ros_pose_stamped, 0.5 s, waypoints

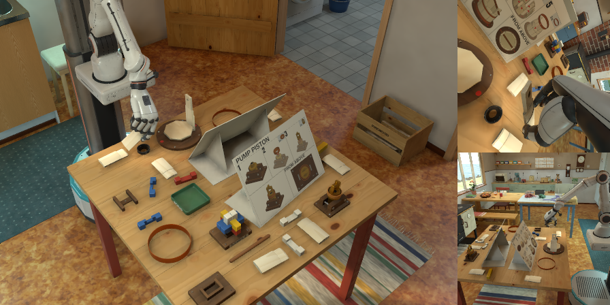R 561 -122 157, -22 -38 -90, 97 3 -25, 32, tips 21 30 176, 22 103 178, 9 64 89, -14 61 80, -31 59 72. Base. Camera 2013 -789 1464, -58 46 -68, 62 78 0
pose: {position: {x: 0.5609, y: -0.1223, z: 0.1575}, orientation: {x: 0.661, y: 0.716, z: -0.219, w: 0.048}}
gripper: {position: 0.0319}
thumb: {thumb_x: 0.0210, thumb_y: 0.0304, thumb_z: 0.1762}
index: {index_x: 0.0221, index_y: 0.1033, index_z: 0.1778}
middle: {middle_x: 0.0093, middle_y: 0.0639, middle_z: 0.0885}
ring: {ring_x: -0.0142, ring_y: 0.0613, ring_z: 0.0797}
little: {little_x: -0.0310, little_y: 0.0592, little_z: 0.0724}
base: {forward: 0.0000, left: 0.0000, turn_left: 0.000}

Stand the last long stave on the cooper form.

pose: {position: {x: 0.5395, y: -0.0924, z: 0.1740}, orientation: {x: 0.671, y: 0.734, z: -0.089, w: -0.057}}
gripper: {position: 0.0167}
thumb: {thumb_x: 0.0241, thumb_y: 0.0622, thumb_z: 0.1682}
index: {index_x: 0.0258, index_y: 0.0717, index_z: 0.1698}
middle: {middle_x: 0.0093, middle_y: 0.0635, middle_z: 0.0887}
ring: {ring_x: -0.0146, ring_y: 0.0610, ring_z: 0.0798}
little: {little_x: -0.0304, little_y: 0.0591, little_z: 0.0724}
